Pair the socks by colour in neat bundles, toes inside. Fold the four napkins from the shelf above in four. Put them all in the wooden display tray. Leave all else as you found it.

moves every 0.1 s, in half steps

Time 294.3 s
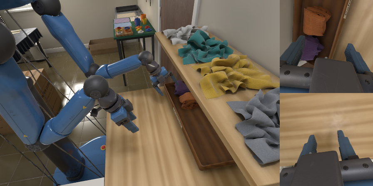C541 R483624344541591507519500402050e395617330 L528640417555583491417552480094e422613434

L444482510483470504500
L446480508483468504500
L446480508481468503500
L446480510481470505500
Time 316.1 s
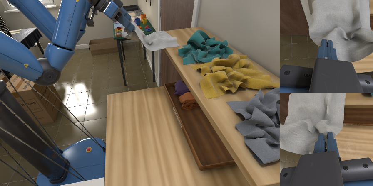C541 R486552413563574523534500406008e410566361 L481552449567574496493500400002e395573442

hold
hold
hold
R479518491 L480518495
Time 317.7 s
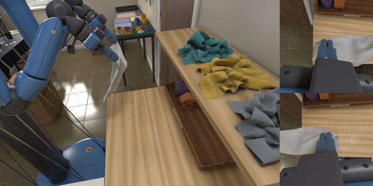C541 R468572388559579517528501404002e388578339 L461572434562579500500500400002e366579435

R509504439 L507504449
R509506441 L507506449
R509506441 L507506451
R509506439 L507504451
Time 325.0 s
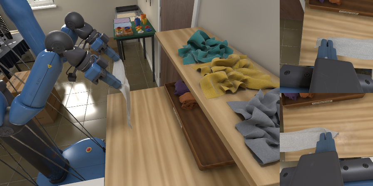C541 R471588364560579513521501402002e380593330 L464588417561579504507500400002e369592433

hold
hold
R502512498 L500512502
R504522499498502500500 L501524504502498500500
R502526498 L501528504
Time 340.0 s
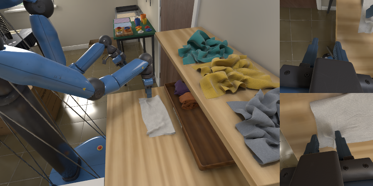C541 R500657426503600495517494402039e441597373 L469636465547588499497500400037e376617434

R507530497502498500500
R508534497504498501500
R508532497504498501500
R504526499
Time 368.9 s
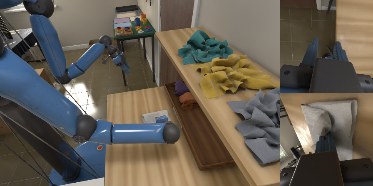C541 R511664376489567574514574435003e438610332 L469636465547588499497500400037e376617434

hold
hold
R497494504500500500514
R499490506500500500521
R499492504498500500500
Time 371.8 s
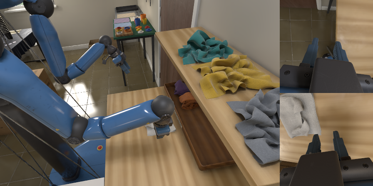C541 R507647349497597526518526405031e432612332 L469636465547588499497500400037e376617434

R501508565486500498506
R499508577484500500500
R501508575484500498508
R502508573484502498500
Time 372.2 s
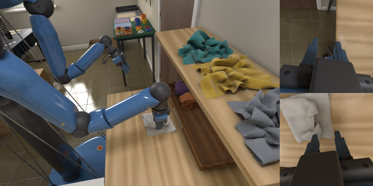C541 R508649365498599515518515403039e433611339 L469636466547588499497500400037e376617434

R500508573484502498500
R500508573486500498500
R500508571486500498500
R499520564488502498500
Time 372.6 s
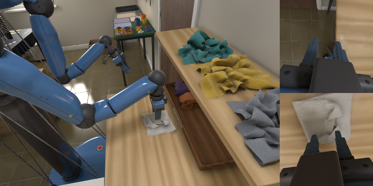C541 R508651381499600502518503402039e436609348 L469636465547588499497500400037e376617434

R498532558490500499503
R496538554492500499500
R495536548492500497500
R496520528
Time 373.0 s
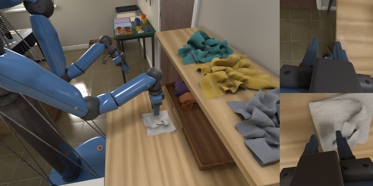C541 R507659393500600495517495402042e438606355 L469636466547588499497500400037e376617434

R499504510
R500500500
hold
hold
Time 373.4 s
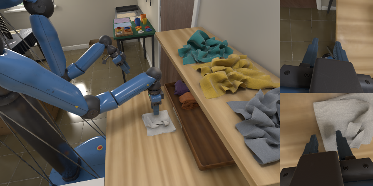C541 R507660394501600495517495402042e438606355 L469636465547588499497500400037e376617434

hold
R501518496
R501536494
R499532494
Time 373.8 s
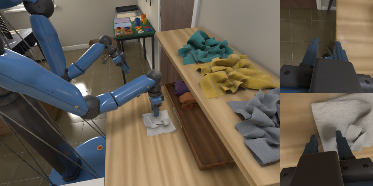C541 R507664394501600495517495402042e438606355 L469636466547588499497500400037e376617434

R500522498
R500516500
R500514500500500500494
R500508498
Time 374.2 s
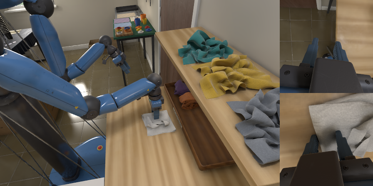C541 R507668393501600495517495402042e438606355 L469636465547588499497500400037e376617434

R501506494500500500489
R501506492
R501506490498500502483
R499506492
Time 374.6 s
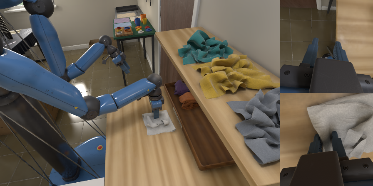C541 R507668392501600495517495402025e438606354 L468636466547588499497500400037e376617434

R499506492500500500494
R499506490
R499506492500500500494
R499506492
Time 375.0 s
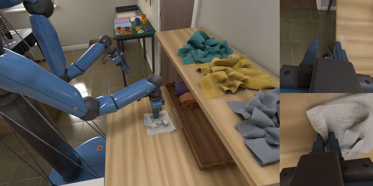C541 R508668391501600495517495402015e438607354 L468636466547588499497500400037e376617434

R501506492500500502493
R501506492500500502493
R499506492
hold
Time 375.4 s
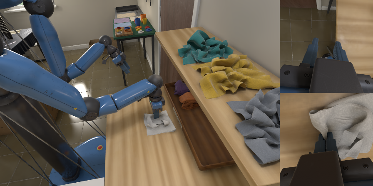C541 R508668390501600495517495402007e438607353 L468636466547588499497500400037e376617434

hold
hold
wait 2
R498472488
R497442479
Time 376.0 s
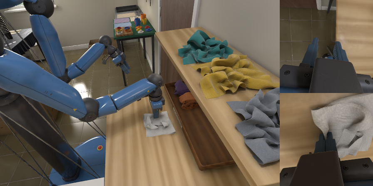C541 R508663388501600495517495402005e437607353 L469636466547588499497500400037e376617434

R499440476494494497495
R498454473488488496500
R498460475486486498500
R499462476486484498500
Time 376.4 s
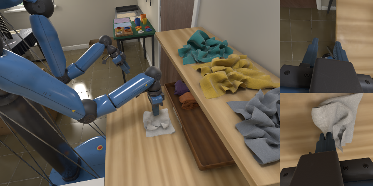C541 R507653383504599487526487404003e436608352 L468636465547588499497500400037e376617434

R500462474486484496500
R500466474488486496500
R500478484492492499500
hold
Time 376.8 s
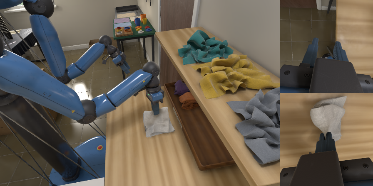C541 R507647378507598481533479408002e435608351 L469636465547588499497500400037e376617434

hold
hold
hold
hold
R503488492501488494500
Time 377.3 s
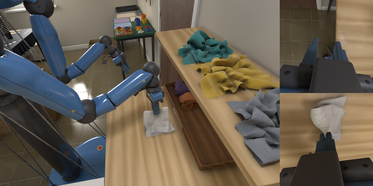C541 R507647378507598481534479408002e436608352 L469636466547588499497500400037e376617434

R509476483499476490500
R511472479499474490500
R511472481499474490500
R511472481499474490500
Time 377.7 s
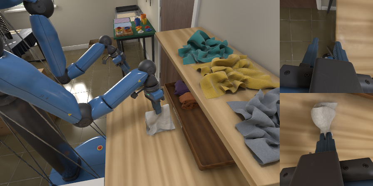C541 R510641374519597483550476417002e432610349 L469636465547588499497500400037e376617434

R511472481499472492500
R513472482499472492500
R511472481499474490500
R513476482498476486500
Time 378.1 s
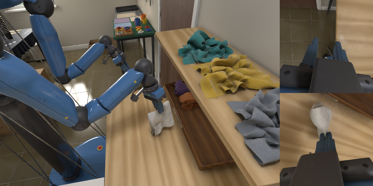C541 R512634370529595488564471429002e430612346 L469636465547588499497500400037e376617434

R515480480496478483500
R515484478494478483500
R517482478492480483500
R517482480492480483500
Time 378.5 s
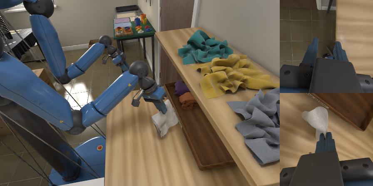C541 R516630365543590490570459442002e426613343 L469636465547588499497500400037e376617434

R517482480492478483500
R515484480492478483500
R515482480494478483500
R515482480495478481500
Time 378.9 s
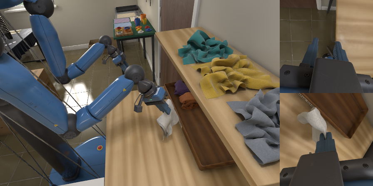C541 R520627361556583494573447457002e421615340 L469636465547588499497500400037e376617434

R515482480495480481500
R515482480492480483500
R515482482492480485500
R508490489497488490500
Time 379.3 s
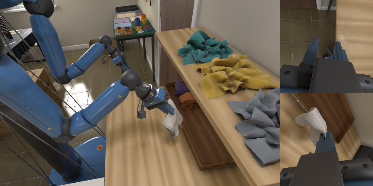C541 R523623357566575499571437470002e416616337 L469636465547588499497500400037e376617434

R503496496
hold
hold
hold
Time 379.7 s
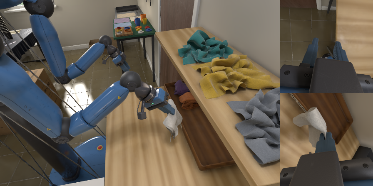C541 R523623357567574500571436470002e416616336 L469636465547588499497500400037e376617434

hold
hold
hold
hold
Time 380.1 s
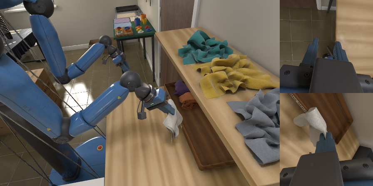C541 R523623357567574500571436470002e416616336 L469636465547588499497500400037e376617434

hold
hold
hold
hold
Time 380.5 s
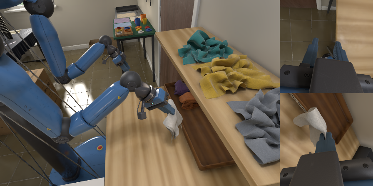C541 R523623357567574500571436470002e416616336 L469636465547588499497500400037e376617434

hold
hold
hold
hold
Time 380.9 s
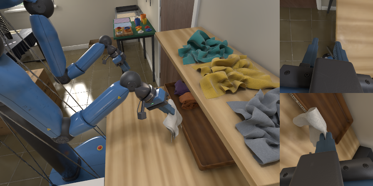C541 R523623357567574500571436470002e416616336 L469636465547588499497500400037e376617434

hold
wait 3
R518498484493490493500
R539498471488482484500
R545498466488480482500
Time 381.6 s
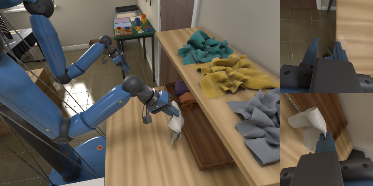C541 R528623353572569502568430480002e416616335 L469636466547588499497500400037e376617434

R545498466488480482500
R545498466489480480500
R543498466489480480500
R541496468488480482500
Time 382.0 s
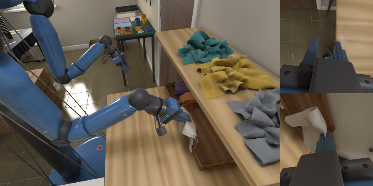C541 R538623345580559508560420497002e417616334 L469636465547588499497500400037e376617434

R545496468488482482500
R554500478494490489500
R562506489497496495500
R568508494496498497500
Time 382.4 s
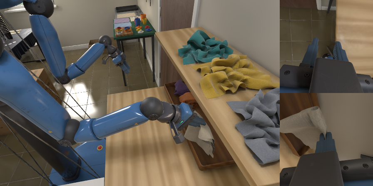C541 R551623341583554512554416505002e424615332 L468636465547588499497500400037e376617434

R568508494496498497500
R567506496
R565506495498498498500
R561514501498500500500
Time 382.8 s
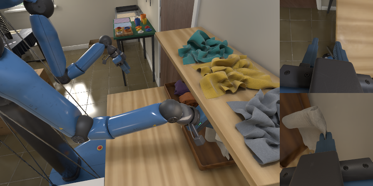C541 R565625340584553512553415507002e437610332 L469636465547588499497500400037e376617434

R556524506499500504500
R553526510499500506500
R549524507
R530514504500500502500
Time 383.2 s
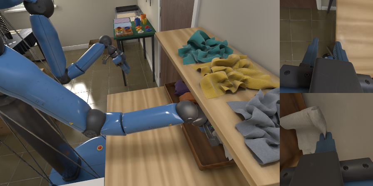C541 R578631341582556511555417508002e449604333 L469636466547588499497500400037e376617434

R508504501
hold
hold
hold
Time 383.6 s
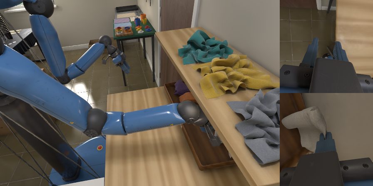C541 R578631341582556512555417507002e450603333 L468636465547588499497500400037e376617434

hold
hold
hold
hold
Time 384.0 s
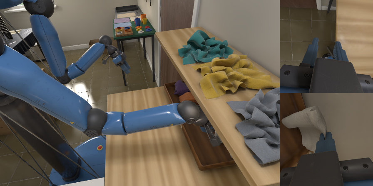C541 R578631341582556512556417507002e450603333 L469636465547588499497500400037e376617434

hold
hold
hold
R508512501499500504500
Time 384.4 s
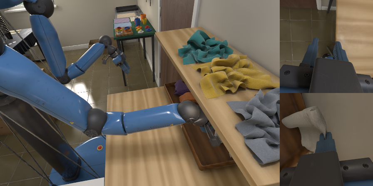C541 R578631341582556512556417507002e450603333 L469636465547588499497500400037e376617434

R518524503499500508500
R522526503499500508500
R518528503497500510500
R504528501497500510500
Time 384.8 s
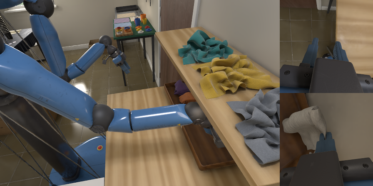C541 R582638342578562511562422509002e456599333 L469636465547588499497500400037e376617434

R492526499499500510500
R486528498499500510500
R484526498499500510500
R484528498499500510500
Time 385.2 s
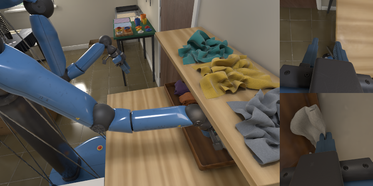C541 R579644342573568510567427509002e457598333 L468636465547588499497500400037e376617434

R484530498498500512500
R476530497498500516500
R468530495497500518500
R462530495497500520500
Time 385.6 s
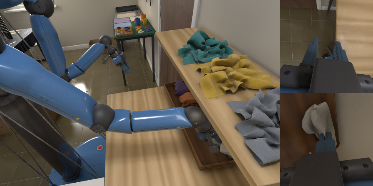C541 R574651341564576509576435510002e456599333 L469636465547588499497500400037e376617434

R462528495497500520500
R462528495497500520500
R462528495497500520500
R466524495497500518500
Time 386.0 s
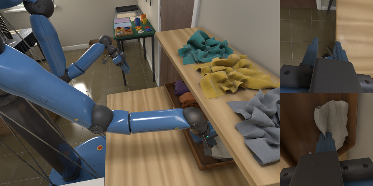C541 R565657340552585507584448512002e455600333 L469636465547588499497500400037e376617434

R466520495497500518500
R466518495497500518500
R466516495497500518500
R466516495497500520500
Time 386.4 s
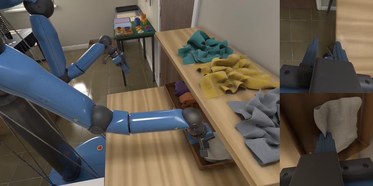C541 R558661338540591505591460512002e455600333 L469636465547588499497500400037e376617434

R470516496497500518500
R482510497499500510500
R494502499499500504500
hold
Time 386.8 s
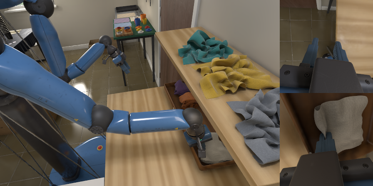C541 R555663338534594504593466513002e455600333 L469636465547588499497500400037e376617434

hold
R500502500500500500510
R500502500500500500515
hold
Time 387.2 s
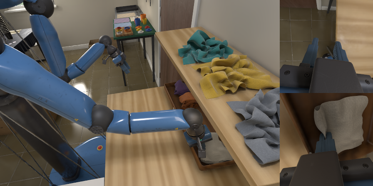C541 R555663338534594504593466513002e455599333 L469636465547588499497500400037e376617434

R502500500500500500521
hold
R502498500500500500503
R500492500
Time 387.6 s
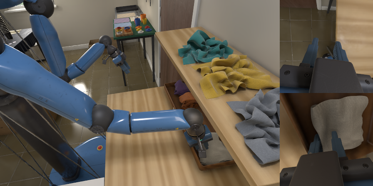C541 R555663338534594504593466513025e456599333 L469636465547588499497500400037e376617434

R500484500
R498484500
R496482499500500500503
R494474499505508495500
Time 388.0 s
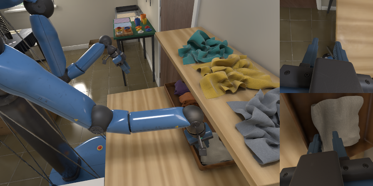C541 R555659338535594505593465512028e455600333 L469636465547588499497500400037e376617434

R494464499510518489500
R492462499512520488500
R492462499512520490503
R490470501513522492500
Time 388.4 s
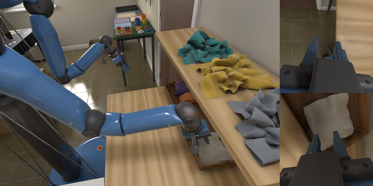C541 R553651338543590507590457494031e448604333 L468636465547588499497500400037e376617434

R485478504515524494500
R481484503517524496500
R481482503519524497500
R481482503519524497500
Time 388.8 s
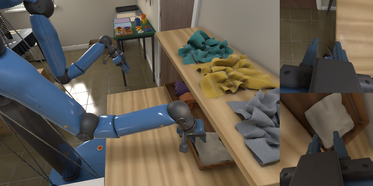C541 R549647339548587510585457471031e442608332 L469636465547588499497500400037e376617434

R481484503519524497503
R484484502519524497500
R484482502517524496500
R482480501517524496500
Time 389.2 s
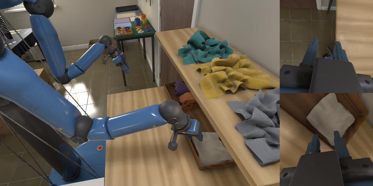C541 R545643339552584512577460450034e437610332 L469636465547588499497500400037e376617434

R481482503519524497500
R484482502519524495500
R482484501517524494503
R482482501517522496500
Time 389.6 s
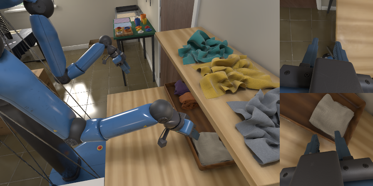C541 R541639340558580514564466431037e430613332 L469636465547588499497500400037e376617434

R484482502517522496500
R490490501510514497500
hold
hold
hold
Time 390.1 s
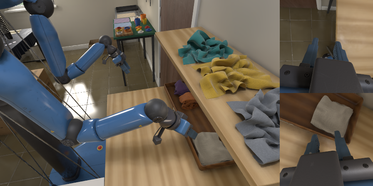C541 R539637340560579514558469424037e427614332 L469636465547588499497500400037e376617434

R482492510510502503500 L515486480500502498500
R463484519520504505500 L528472458499504494500
R454480522522504503500 L533466452499504492500
R454480522522504503500 L533466452499504492500
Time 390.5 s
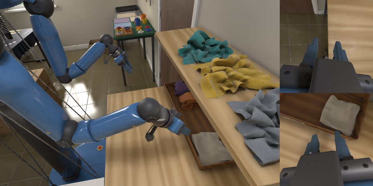C541 R531634344559578523556481419037e423615331 L475630457550586498495500400037e378617436

R456480522521504505500 L533466452499504494500
R458480524521504505500 L533468452499504494500
R458480524521504505500 L533468452499506492500
R458480522520504505500 L533468452497506492500
